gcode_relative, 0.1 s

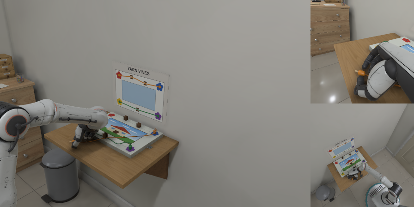R 532 275 -2, -33 34 -88, 70 71 1, 14, tips 25 41 154, 24 92 156, 9 61 105, -14 57 93, -30 55 85. Base. Camera -66 -666 690, 75 54 -39, 60 -80 4

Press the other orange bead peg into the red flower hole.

G91 G1 X0.0 Y0.0 Z0.0 A0.0 B0.0 C0.0 S13.5
